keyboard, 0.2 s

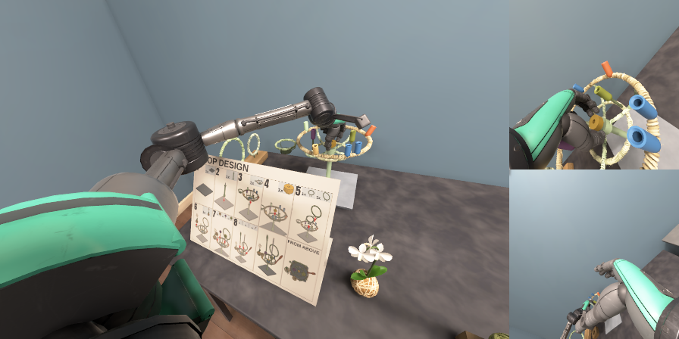R 431 -15 0, -58 -4 81, 81 5 58, 96, tips 15 -12 123, 21 106 124, 4 106 125, -13 107 122, -28 104 102. L 215 319 553, 2 97 25, -68 19 -71, 36, tips 16 -21 124, 24 -71 125, 6 -73 126, -10 -40 61, -21 -39 54. Base. Head 48 28. Camera 520, -9 57 81, 99 15 0

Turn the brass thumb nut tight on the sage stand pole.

L> q23 thumb -1 -1 0 little 0 -1 1
